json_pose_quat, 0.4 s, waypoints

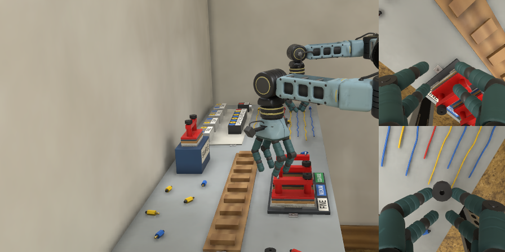R 371 -453 133, 0 0 -100, -92 -39 0, 22, tips 19 -19 131, 19 20 131, -19 13 129, -19 -13 130. L 440 336 152, 0 -1 -100, 73 -68 1, 35, tips 19 25 131, 19 -25 131, -19 -25 131, -19 25 131. Base. Camera 387 1659 596, 19 -95 -24, -98 -18 -6
{"right": {"position": [0.371, -0.453, 0.133], "rotation": [0.000, 0.833, -0.553, 0.002], "gripper": 0.022, "thumb": [0.019, -0.019, 0.131], "index": [0.019, 0.020, 0.131], "middle": [-0.019, 0.013, 0.129], "ring": [-0.019, -0.013, 0.130]}, "left": {"position": [0.440, 0.336, 0.152], "rotation": [0.005, 0.917, 0.399, -0.002], "gripper": 0.035, "thumb": [0.019, 0.025, 0.131], "index": [0.019, -0.025, 0.131], "middle": [-0.019, -0.025, 0.131], "ring": [-0.019, 0.025, 0.131]}, "base": [0.000, 0.000, 0.000]}

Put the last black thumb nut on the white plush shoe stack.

{"right": {"gripper": 0.006, "thumb": [0.019, -0.014, 0.130], "index": [0.019, 0.013, 0.129]}, "left": {"position": [0.449, 0.423, 0.150], "rotation": [0.001, 0.698, 0.717, -0.001], "gripper": 0.034, "index": [0.019, -0.026, 0.131]}}
